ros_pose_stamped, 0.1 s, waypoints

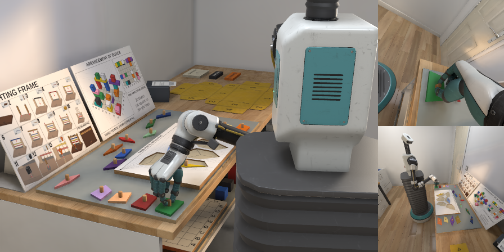R 325 -193 896, 0 0 -100, 66 75 0, 2, tips 15 34 124, 16 59 125, 6 44 73, -10 40 65, -21 39 59. Base. Camera 175 1031 1567, 7 -94 -34, -100 -8 0
pose: {position: {x: 0.3248, y: -0.1932, z: 0.8962}, orientation: {x: 0.351, y: 0.936, z: 0.000, w: 0.000}}
gripper: {position: 0.0021}
thumb: {thumb_x: 0.0151, thumb_y: 0.0344, thumb_z: 0.1236}
index: {index_x: 0.0157, index_y: 0.0590, index_z: 0.1249}
middle: {middle_x: 0.0064, middle_y: 0.0439, middle_z: 0.0732}
ring: {ring_x: -0.0097, ring_y: 0.0400, ring_z: 0.0652}
little: {little_x: -0.0210, little_y: 0.0391, little_z: 0.0588}
base: {forward: 0.0000, left: 0.0000, turn_left: 0.000}

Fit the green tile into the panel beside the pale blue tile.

pose: {position: {x: 0.3248, y: -0.1932, z: 0.9462}, orientation: {x: 0.352, y: 0.936, z: -0.001, w: 0.000}}
gripper: {position: 0.0000}
thumb: {thumb_x: 0.0159, thumb_y: 0.0418, thumb_z: 0.1217}
index: {index_x: 0.0168, index_y: 0.0520, index_z: 0.1227}
middle: {middle_x: 0.0065, middle_y: 0.0439, middle_z: 0.0661}
ring: {ring_x: -0.0098, ring_y: 0.0400, ring_z: 0.0582}
little: {little_x: -0.0206, little_y: 0.0392, little_z: 0.0539}
base: {forward: 0.0006, left: 0.0006, turn_left: 0.001}
